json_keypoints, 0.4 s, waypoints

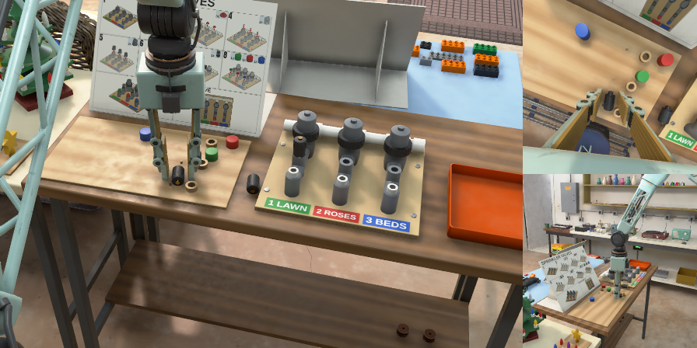R 765 -262 835, 0 0 -100, -16 -99 0, 39. Base. Camera -273 -190 1662, 75 -18 -63, -21 -98 3
{"arm": {"points": [765.1, -262.3, 955.1, 769.7, -232.6, 835.2, 760.3, -291.3, 835.0]}, "base": [0.0, 0.0, 0.000]}

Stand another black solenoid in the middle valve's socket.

{"arm": {"points": [765.0, -262.2, 953.4, 768.4, -241.9, 833.4, 762.0, -281.9, 833.3]}, "base": [0.1, 0.2, 0.000]}
